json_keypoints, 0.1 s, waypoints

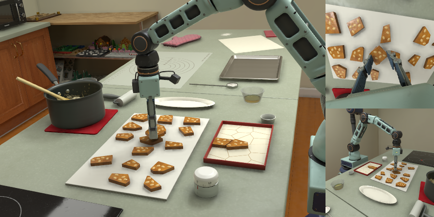R 569 -2 63, 1 1 -100, -40 92 0, 50. Base. Camera 130 945 574, 36 -85 -39, -93 -36 -8
{"arm": {"points": [567.2, -2.8, 182.6, 582.5, -33.9, 62.6, 554.6, 29.8, 62.7]}, "base": [0.0, 0.0, 0.000]}

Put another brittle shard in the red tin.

{"arm": {"points": [495.1, -45.0, 183.7, 513.5, -71.1, 63.5, 475.4, -18.3, 63.9]}, "base": [0.2, 0.5, 0.000]}
